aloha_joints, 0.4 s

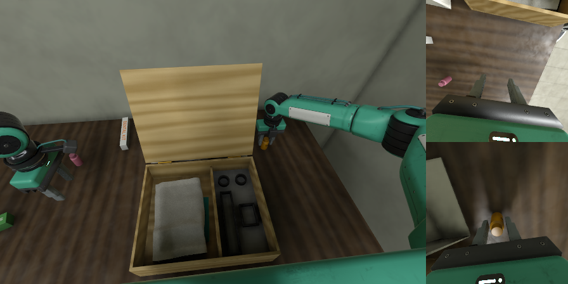R joints 75 39 -98 74 84 -70 36, 676 -297 40, 0 0 -100, 0 -100 0, 38. L joints 90 79 -97 127 86 -84 -42, 429 375 209, 0 0 -100, -100 0 0, 50. Torso joints 700. Base. Head -6 49. Camera 133 -7 688, 66 -7 -75, -10 -100 0
[1.564, 1.376, -1.689, 2.223, 1.494, -1.468, -0.724, 0.46, 1.318, 0.688, -1.713, 1.292, 1.457, -1.224, 0.635, 0.35, 0.700, 0.000, 0.000, 0.000, -0.099, 0.848]

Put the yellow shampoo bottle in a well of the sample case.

[1.564, 1.376, -1.689, 2.223, 1.494, -1.468, -0.724, 0.46, 1.318, 0.687, -1.712, 1.291, 1.459, -1.227, 0.634, 0.29, 0.700, 0.000, 0.000, 0.000, -0.099, 0.848]
